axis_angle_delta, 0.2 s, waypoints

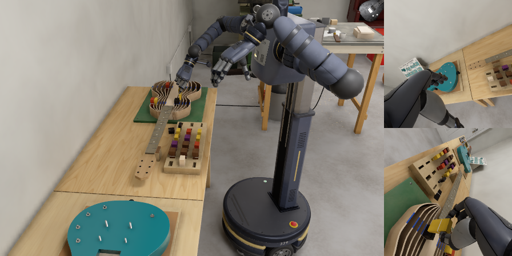R 450 -280 144, 40 -15 -91, 35 94 0, 15, tips 15 27 124, 16 68 125, 6 45 63, -10 43 55, -22 42 51. L 399 382 463, 0 0 -100, -100 0 0, 96, tips 15 12 123, 21 -106 124, 4 -106 125, -13 -107 122, -28 -104 102. Base. Camera 739 1315 877, -18 -84 -52, -97 23 -3

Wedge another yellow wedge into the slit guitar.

right position: -0.1 0.1 0.0; gripper: 0.0; thumb: 0.2 1.5 -0.4; index: 0.2 -1.6 -0.4; middle: 0.0 -0.1 0.1; ring: 0.0 0.0 0.0; little: 0.0 0.0 0.0
left position: 0.0 0.0 0.0
base: 0.0 0.0 0.0
